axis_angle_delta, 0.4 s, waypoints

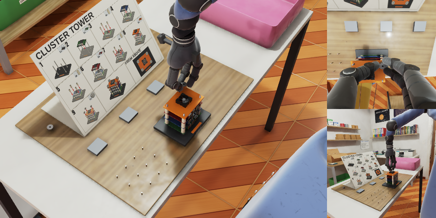R 590 -72 140, 1 -3 -100, 26 -96 3, 7, tips 0 -16 176, 15 11 178, -15 16 178. Camera -79 463 1088, 51 -35 -78, -57 -82 0

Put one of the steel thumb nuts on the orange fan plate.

position: 0.0 -0.1 -0.4; rotation: 0.01 0.02 -1.00 5.5; gripper: 0.0; thumb: 0.0 0.4 -0.1; index: 0.0 -0.2 -0.1; middle: 0.0 -0.4 -0.2
